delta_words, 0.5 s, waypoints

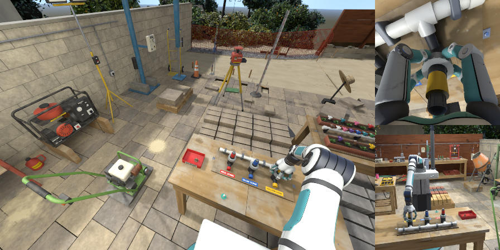R 632 908 464, 0 100 0, -13 0 -99, 50, tips 0 -33 145, 30 -14 145, 24 23 145, -14 30 145, -33 -5 145. Base. Camera 982, 0 69 72, 100 0 0

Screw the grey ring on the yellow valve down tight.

R up 2 away 1 cw 7 close 15t500529484i465524475m466475475r511459475l542497475 B500500500
